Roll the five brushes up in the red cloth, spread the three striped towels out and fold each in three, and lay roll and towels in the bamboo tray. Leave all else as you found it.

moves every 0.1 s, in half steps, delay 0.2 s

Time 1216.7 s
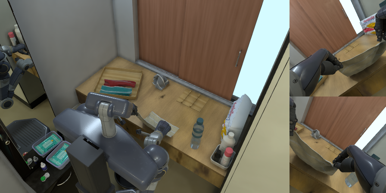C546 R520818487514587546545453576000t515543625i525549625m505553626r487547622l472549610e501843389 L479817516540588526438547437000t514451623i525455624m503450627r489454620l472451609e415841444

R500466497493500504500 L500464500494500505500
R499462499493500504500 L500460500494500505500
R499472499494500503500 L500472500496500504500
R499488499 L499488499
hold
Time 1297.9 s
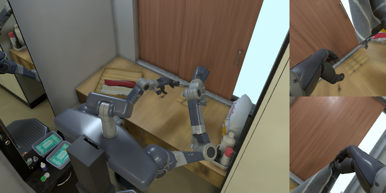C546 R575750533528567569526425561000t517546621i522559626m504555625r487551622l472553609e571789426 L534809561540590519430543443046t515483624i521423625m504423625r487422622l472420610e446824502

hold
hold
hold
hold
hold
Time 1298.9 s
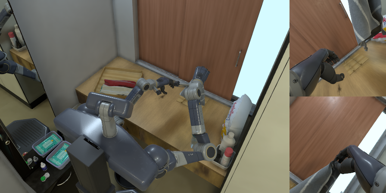C546 R575750533528567569526425561000t517546621i522559626m504555625r487551622l472553609e571789426 L534809561540590519430543443046t515483624i521423625m504423625r487422622l472420610e446824502

hold
hold
hold
hold
hold
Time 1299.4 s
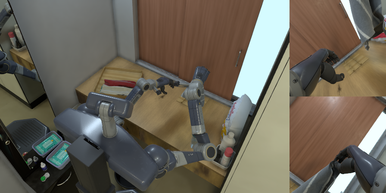C546 R575750533528567569526425561000t517546621i522559626m504555625r487551622l472553609e571789426 L534809561540590519430543443046t515483624i521423625m504423625r487422622l472420610e446824502

hold
hold
hold
hold
hold
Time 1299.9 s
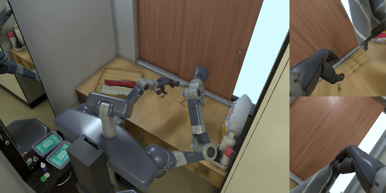C546 R575750533528567569526425561000t517546621i522559626m504555625r487551622l472553609e571789426 L534809561540590519430543443046t515483624i521423625m504423625r487422622l472420610e446824502

hold
hold
hold
hold
hold
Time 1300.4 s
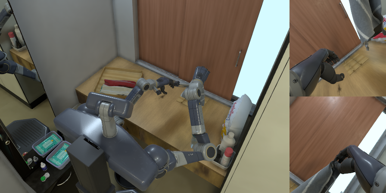C546 R575750533528567569526425561000t517546621i522559626m504555625r487551622l472553609e571789426 L534809561540590519430543443046t515483624i521423625m504423625r487422622l472420610e446824502

hold
hold
hold
hold
hold
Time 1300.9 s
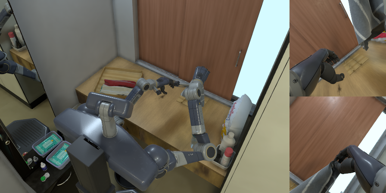C546 R575750533528567569526425561000t517546621i522559626m504555625r487551622l472553609e571789426 L534809561540590519430543443046t515483624i521423625m504423625r487422622l472420610e446824502

hold
hold
hold
hold
hold
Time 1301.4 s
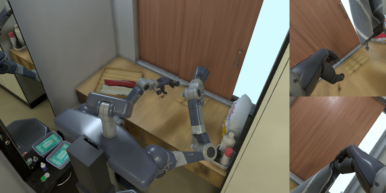C546 R575750533528567569526425561000t517546621i522559626m504555625r487551622l472553609e571789426 L534809561540590519430543443046t515483624i521423625m504423625r487422622l472420610e446824502

hold
hold
L496498498499500499500t500498500m500501500r500501500l500499500
R493496498 L484500501495494488500t500496500i500501500r500503500l500503500
R489494499 L473500503490488480500t501488499i500505500m500503500
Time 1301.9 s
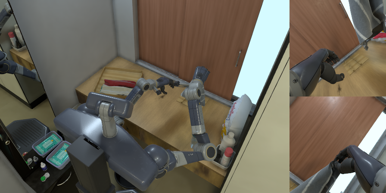C546 R575750533528567569526425561000t517546621i522559626m504555625r487551622l472553609e571789426 L534809561540590519430543443046t515483624i521423625m504423625r487422622l472420610e446824502

R485492498501498499500 L467500505487488474500t500497500i500501500m500501500
R485492498 L467500505487488474500t501490498i500505499m500504499
R485494498 L469502504487488474500t499505500i500500501m500501500
R483492499503500500500 L470502503487488474500
R482492498503498500500 L469502504487486474500t499507501
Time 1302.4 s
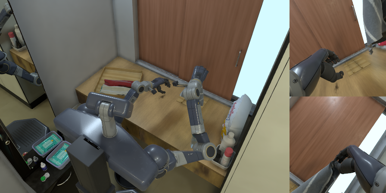C546 R572749533528566570526425561000t517546621i522559626m504555625r487551622l472553609e570788427 L528809562556581515446550432033t516474623i521427625m504426625r487425622l472423610e440831494

R480492499501498499500 L469502504487486474500
R480490499501498499500 L470502503486488475500i500500499
R479490498503498500500 L470500503487488474500
R479490498 L470502503487488474500
R477492499501498499500 L469502501487488474500
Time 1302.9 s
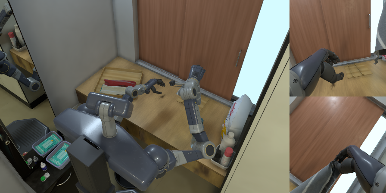C546 R567747533527565571524424560000t517546621i522559626m504555625r487551622l472553609e569788428 L521809563573567513468551420040t515481624i521426625m504426625r487425622l472423610e435836485

R477490499503498497500 L470502503487486474500
R477490499 L472502501487486474500
R476490500503498500500 L472502501486488475500
R475488499 L472502501486488475500
R476488497501498499500 L470502503487488474500
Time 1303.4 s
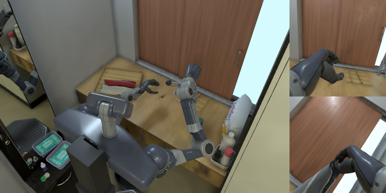C546 R561744533527563573523422559000t517546621i522559626m504555625r487551622l472553609e568787431 L513810565586549516491546411040t515481624i521426625m504426625r487425622l472423610e431840476

R476488497503498497500 L472504501487488474500
R475488499504498499500 L472502501487488474500
R475490499503498500500e498492507 L473502500488488475500
R475488499501498499500 L473502500488486475500
R475488499501498499500 L476502500487486474500
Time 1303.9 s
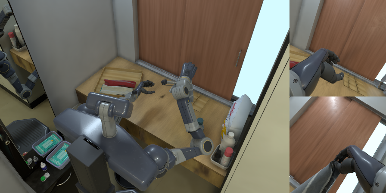C546 R555742534525561575521421557000t517546621i522559626m504555625r487551622l472553609e567786433 L505810566593529522512533406040t515481624i521426625m504426625r487425622l472423610e428842468

R475490499503498500500 L480504499487488474500
R475488499504498499500 L486504496486490475500
R475488499 L490504498481500479500
R475490499501498499500 L496504498478510482500
R475490499503496500500 L500504497478516485500
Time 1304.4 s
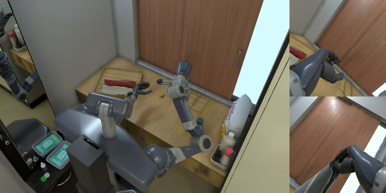C546 R548739534525559577519419556000t517546621i522559626m504555625r487551622l472553609e566784436 L500810566595510529528516405040t515481624i521426625m504426625r487425622l472423610e426843463

R476488497 L503504494477518486500
R476488497503498497500 L506504492477518486500
R475488499503498497500 L509502492477516486500
R476490497503498500500 L509504492475516485500
R477490499503498500500 L509504492475518485500
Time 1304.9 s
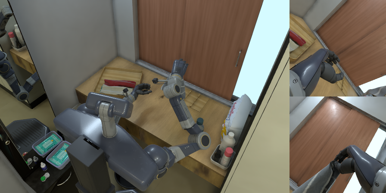C546 R541736534524557579517418554000t517546621i522559626m504555625r487551622l472553609e564783439 L501811565599500514514491401040t515481624i521426625m504426625r487425622l472423610e427842466

R477490499 L510504493478518485500
R479490498501498499500 L510504493478516485500
R479490498 L509508492477516486500
R479490498503498500500 L510506491477518486500
R480490499e497494506 L510506491477518486500
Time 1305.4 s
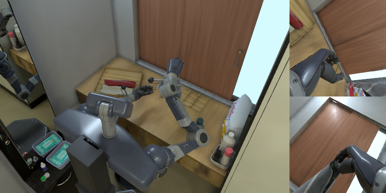C546 R535733534522555580516417553000t517546621i522559626m504555625r487551622l472553609e562781442 L504812563599487499495468406040t515481624i521426625m504426625r487425622l472423610e428842469

R483492499501500499500e498492504 L510506491475516485500
R483492496503498497500e497494506 L512504492475516485500
R483492496e498498504 L512506492477518486500
R485492498 L510506491478518485500
R485492498 L510504491478516485500
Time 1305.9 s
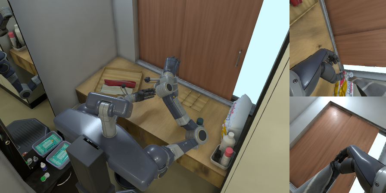C546 R530731535522554582514416552000t517546621i522559626m504555625r487551622l472553609e561780444 L508814560595471488474449418040t515481624i521426625m504426625r487425622l472423610e430841473

R487494498503500500500 L510506491477516486500
R490494498503498500500 L510506491477518486500
L513506491477518486500
R497498497 L513506491477516486500
L512506489475516485500
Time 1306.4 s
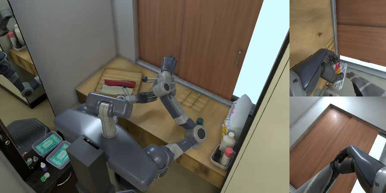C546 R527730535521553582514415551000t517546621i522559626m504555625r487551622l472553609e560779445 L510815558587454481454438437040t515481624i521426625m504426625r487425622l472423610e432840477

L512504489478516485500
L507502493489510491500
hold
L497498497500500500500
hold
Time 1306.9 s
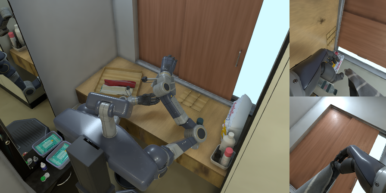C546 R527730535521553582514415551000t517546621i522559626m504555625r487551622l472553609e560779445 L513816556579442480440434455040t515481624i521426625m504426625r487425622l472423610e434839479

hold
hold
hold
L506502495489508494500
L510504491479514486500
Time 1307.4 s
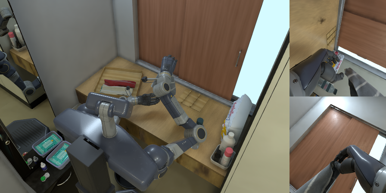C546 R527730535521553582514415551000t517546621i522559626m504555625r487551622l472553609e560779445 L513816556579442480440434455040t515481624i521426625m504426625r487425622l472423610e433839478

L513506491477516486500
L512506489478516488500
L508502490486510491500
hold
hold
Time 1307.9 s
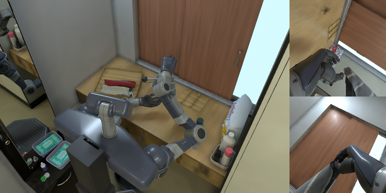C546 R527730535521553582514415551000t517546621i522559626m504555625r487551622l472553609e560779445 L515817554569430483428435475040t515481624i521426625m504426625r487425622l472423610e435838481

hold
hold
hold
hold
hold
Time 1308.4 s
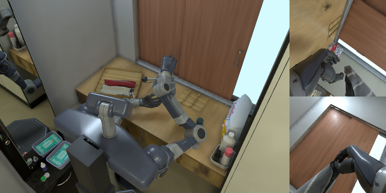C546 R527730535521553582514415551000t517546621i522559626m504555625r487551622l472553609e560779445 L515817554569429483428435476040t515481624i521426625m504426625r487425622l472423610e435838481

hold
hold
hold
hold
hold
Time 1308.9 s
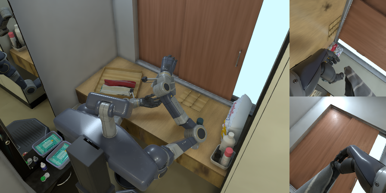C546 R527730535521553582514415551000t517546621i522559626m504555625r487551622l472553609e560779445 L515817554569430483428435475040t515481624i521426625m504426625r487425622l472423610e435838481

hold
hold
hold
hold
hold
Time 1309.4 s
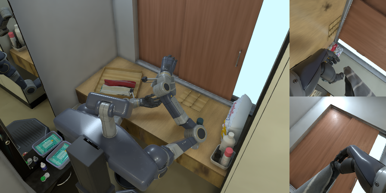C546 R527730535521553582514415551000t517546621i522559626m504555625r487551622l472553609e560779445 L515817554569430483428435475040t515481624i521426625m504426625r487425622l472423610e435838481

hold
hold
hold
hold
hold
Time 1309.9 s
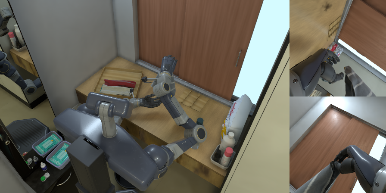C546 R527730535521553582514415551000t517546621i522559626m504555625r487551622l472553609e560779445 L515817554569430483428435475040t515481624i521426625m504426625r487425622l472423610e435838481

hold
hold
hold
hold
hold
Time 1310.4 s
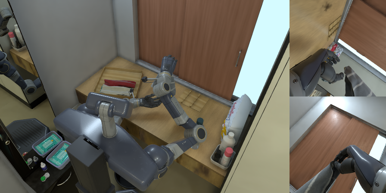C546 R527730535521553582514415551000t517546621i522559626m504555625r487551622l472553609e560779445 L515817554569430483428435475040t515481624i521426625m504426625r487425622l472423610e435838481

hold
hold
hold
hold
hold
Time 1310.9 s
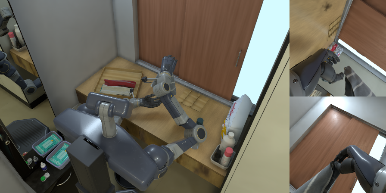C546 R527730535521553582514415551000t517546621i522559626m504555625r487551622l472553609e560779445 L515817554569430483428435475040t515481624i521426625m504426625r487425622l472423610e435838481

R502498496500496500500 L500498497500502500500
R504498496500492500500
R507500496500490500500 L500498497500502500500
R507500496499488499500 L502500496500504500500
R507498496499486499500 L502498496
R509498495500484500500 L499498496500504500500
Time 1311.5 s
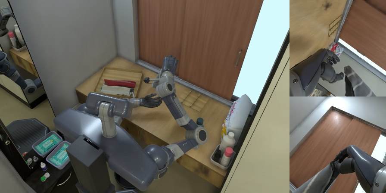C546 R528730535515553583510415552000t517546621i522559626m504555625r487551622l472553609e562780443 L516817554568430481427435477040t515481624i521426625m504426625r487425622l472423610e436838482

R509498495500484500500 L500498494
R510498496500484500500 L502498496500504500500
R510498496499482501500 L500498494500504500500
R512498495499480501500 L499496496500504500500
R510498493500480500500 L500496494501506499500
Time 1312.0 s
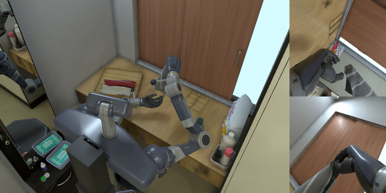C546 R530730534502554584501416554000t517546621i522559626m504555624r487551622l472553609e566782437 L516817553568430479426435480040t515481624i521426625m504426625r487425622l472423610e436837483

R510498493500480500500e517498474
R513498496500480500500 L502498496500504500500
R510498496499480499500 L500498494500506500500
R510498496499480499500 L500498494500506500500
R510498496500480500500 L502498496500504500500
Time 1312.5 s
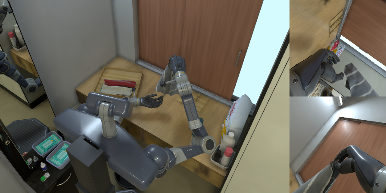C546 R533730534486555583490416554000t517546621i522559626m504555624r487551622l472553609e570781431 L516817552566429476425436483040t515481624i521426625m504426625r487425622l472423610e437836484

R510498496499480501500 L500498494501504501500
R510498496499480501500 L500498494501504501500
R510498496500480500500 L499496496500504500500
R510498496500482500500 L500498494499506499500
R509498498499482499500
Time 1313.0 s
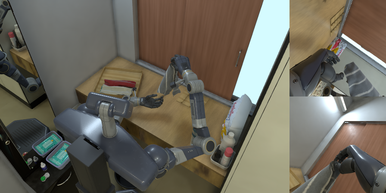C546 R536729533471555578481417552000t517546621i522559626m504555624r487551622l472553609e569782432 L517816551566430473425435486040t515481624i521426625m504426625r487425622l472423610e437836486

R509500498499482499500 L502496496500504500500
R507498496499484499500 L502496496501504501500
R507498496499486501500 L499498496500504500500
R506498497500486500500 L499498496500504500500
R506498497500486500500
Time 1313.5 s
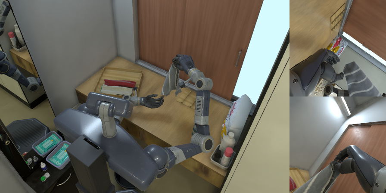C546 R539729533459556572472417549000t517546621i522559626m504555624r487551622l472553609e567782435 L517816550564430470425435490040t515481624i521426625m504426625r487425622l472423610e437835487

R504498499499488499500 L500498497501502499500
R504498499499492499500 L499498496
R500498497500496500500 L499498496500502500500
hold
R499500496 L499498499
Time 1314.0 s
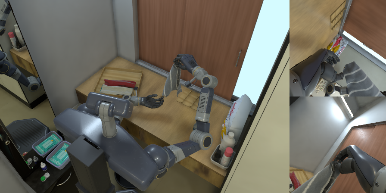C546 R540729533453557567467418546000t517546621i522559626m504555624r487551622l472553609e566780438 L517816550564429469424435491040t515481624i521426625m504426625r487425622l472423610e438835488

hold
hold
hold
hold
hold
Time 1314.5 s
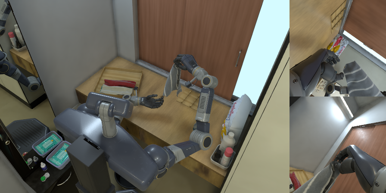C546 R540729532452557567468418546000t517546621i522559626m504555624r487551622l472553609e566780438 L517816550564430469424435491040t515481624i521426625m504426625r487425622l472423610e438835488

hold
hold
hold
hold
hold
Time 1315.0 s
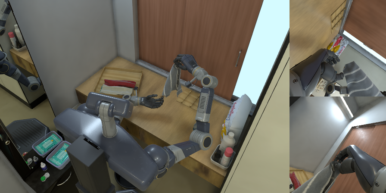C546 R540729532453557567468418546000t517546621i522559626m504555624r487551622l472553609e566780438 L517816550564430469424435491040t515481624i521426625m504426625r487425622l472423610e438835488

hold
hold
hold
hold
hold
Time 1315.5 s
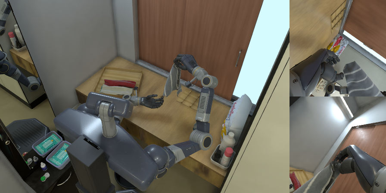C546 R540729532453557567468418546000t517546621i522559626m504555624r487551622l472553609e566780438 L517816550564430469424435491040t515481624i521426625m504426625r487425622l472423610e438835488

hold
hold
L507494496t500498500r500502500l500502500
L515488492t501490499i500504500m500503500
L518486490t501496500i500501500m500501500
L518486490t501488498i499506499m500504499
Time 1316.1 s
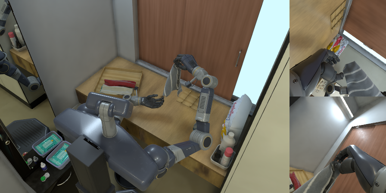C546 R540729532453557567468418546000t517546621i522559626m504555624r487551622l472553609e566780438 L518815549564430469424435491039t515480624i521426625m504426625r487426622l472424610e438835488

L519486491t500504500i500500501m499500500
L517486492t499503500i500501500m500502500r500502500l500502500
L516486491t499506501
L513486491i500501500
L513484491
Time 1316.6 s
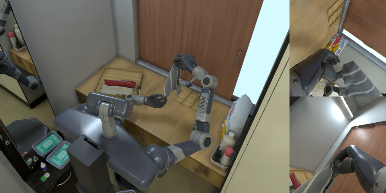C546 R540729532453557567468418546000t517546621i522559626m504555624r487551622l472553609e566780438 L524812547564430469424435491032t515476624i521429625m504429625r487428622l472426610e440834487

L515486492
L515486492
L512486492t500497500i500502500m500502500r500502500l500503500
L512486492t501494499i500503499m500501500
L510486493t500498500i500501500m500502500r500502500
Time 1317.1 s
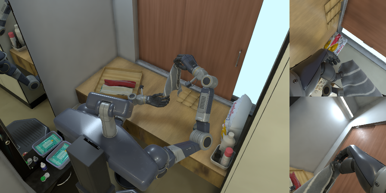C546 R540729532453557567468418546000t517546621i522559626m504555624r487551622l472553609e566780438 L528808545564430469424435491032t515477624i521430625m504430625r487429622l472427610e441834487

L509486492t500493499i500504500
L507488493t500502500i500498500m500499500r500501500
Li500499500m500500501
Lt500504501i500498500
L499498499t500498501i500503500m500504500r500504500l500505500
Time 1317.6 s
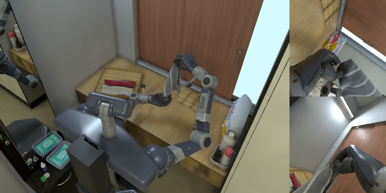C546 R540729532452557567468418546000t517546621i522559626m504555624r487551622l472553609e566780438 L531805544564430469424435491027t515473624i521432625m504431625r487431622l472429610e442834487

Li500504500m500506499r500505500
Lt500495500i500504500m500506499r500505500l500505500
Lt500495500i500504500m500505500r500505500l500506500
Lt500495500i500504500m500504500r500505500l500506500
Lt500495500i500504500m500504500r500505500l500506500
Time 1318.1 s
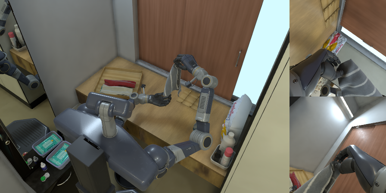C546 R540729532453557567468418546000t517546621i522559626m504555624r487551622l472553609e566780438 L531805544564430469424435491018t515470624i521436625m504438625r487437622l472436610e442834487

Lt500495500i500504500m500505500r500505500l500506500
Lt500495500i500504500m500505500r500505500l500506500
Lt500495500i500504500m500505500r500505500l500506499
Lt500495500i500505500m500505500r500505500l500506499
Lt499495500i500505500m500505500r500506500l500506500
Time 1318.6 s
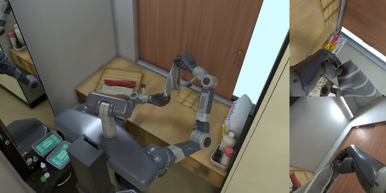C546 R540729532452557567468418546000t517546621i522559626m504555624r487551622l472553609e566780438 L531805544564430469424435491004t516463625i521442625m504445625r487445622l472445610e442834487

Lt499495500i500505500m500505500r500506500
Lt500494500i500505500m500505500r500505500
Lt500493499i500506499m500505499
Li500507498m500504499
Lt501491497i499505498
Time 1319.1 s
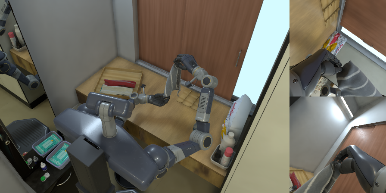C546 R540729532452557567468418546000t517546621i522559626m504555624r487551622l472553609e566780438 L531805544564430469424435491000t515460626i521446626m504450626r487452622l472451610e442834487

Lt502481493i499509496m501506497
Lt503473488i498512495m501508495
Lt503472487i499514494m501509495
hold
hold
